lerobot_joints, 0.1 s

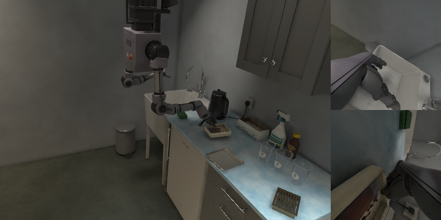R joints -7 10 97 38 -45 -115, 494 -291 51, 75 -28 -60, 16 96 -24, 0, tips 16 42 124, 21 56 126, 5 53 124, -11 49 122, -29 50 109. L joints -16 8 124 -24 -86 152, 387 406 209, 81 10 -57, 47 -70 54, 96, tips 15 12 123, 26 -105 124, 5 -106 125, -16 -106 122, -40 -102 103. Torso joints 684. Base. Camera -548 -1558 914, 40 81 -43, 91 -41 5
{"right_j1.pos": -6.6, "right_j2.pos": 9.8, "right_j3.pos": 96.5, "right_j4.pos": 38.3, "right_j5.pos": -45.3, "right_j6.pos": -115.4, "right_grip.pos": 0, "right_thumb_x.pos": 15.7, "right_thumb_y.pos": 41.9, "right_thumb_z.pos": 123.8, "right_index_x.pos": 21.2, "right_index_y.pos": 56.3, "right_index_z.pos": 126.4, "right_middle_x.pos": 5.0, "right_middle_y.pos": 53.5, "right_middle_z.pos": 124.4, "right_ring_x.pos": -10.9, "right_ring_y.pos": 48.6, "right_ring_z.pos": 122.0, "right_little_x.pos": -28.7, "right_little_y.pos": 50.1, "right_little_z.pos": 109.5, "left_j1.pos": -16.0, "left_j2.pos": 7.7, "left_j3.pos": 124.1, "left_j4.pos": -24.2, "left_j5.pos": -85.9, "left_j6.pos": 152.5, "left_grip.pos": 100, "left_thumb_x.pos": 15.0, "left_thumb_y.pos": 12.0, "left_thumb_z.pos": 123.1, "left_index_x.pos": 25.9, "left_index_y.pos": -105.4, "left_index_z.pos": 124.4, "left_middle_x.pos": 5.0, "left_middle_y.pos": -106.2, "left_middle_z.pos": 125.3, "left_ring_x.pos": -16.1, "left_ring_y.pos": -106.4, "left_ring_z.pos": 121.7, "left_little_x.pos": -39.7, "left_little_y.pos": -102.0, "left_little_z.pos": 103.2, "t1.pos": 683.8, "forward.pos": 0.0, "left.pos": 0.0, "turn_left.pos": 0.0}

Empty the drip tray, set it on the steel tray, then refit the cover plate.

{"right_j1.pos": -7.6, "right_j2.pos": 10.2, "right_j3.pos": 103.7, "right_j4.pos": 33.9, "right_j5.pos": -51.0, "right_j6.pos": -109.8, "right_grip.pos": 0, "right_thumb_x.pos": 20.1, "right_thumb_y.pos": 75.0, "right_thumb_z.pos": 106.1, "right_index_x.pos": 19.2, "right_index_y.pos": 32.0, "right_index_z.pos": 115.2, "right_middle_x.pos": 5.0, "right_middle_y.pos": 45.4, "right_middle_z.pos": 120.0, "right_ring_x.pos": -10.5, "right_ring_y.pos": 48.5, "right_ring_z.pos": 122.0, "right_little_x.pos": -29.1, "right_little_y.pos": 49.9, "right_little_z.pos": 109.5, "left_j1.pos": -16.0, "left_j2.pos": 7.7, "left_j3.pos": 124.1, "left_j4.pos": -24.3, "left_j5.pos": -85.8, "left_j6.pos": 152.5, "left_grip.pos": 100, "left_thumb_x.pos": 15.0, "left_thumb_y.pos": 11.9, "left_thumb_z.pos": 123.1, "left_index_x.pos": 25.9, "left_index_y.pos": -105.4, "left_index_z.pos": 124.4, "left_middle_x.pos": 5.0, "left_middle_y.pos": -106.2, "left_middle_z.pos": 125.3, "left_ring_x.pos": -16.1, "left_ring_y.pos": -106.4, "left_ring_z.pos": 121.7, "left_little_x.pos": -39.7, "left_little_y.pos": -102.0, "left_little_z.pos": 103.2, "t1.pos": 683.9, "forward.pos": 0.0, "left.pos": 0.0, "turn_left.pos": 0.0}
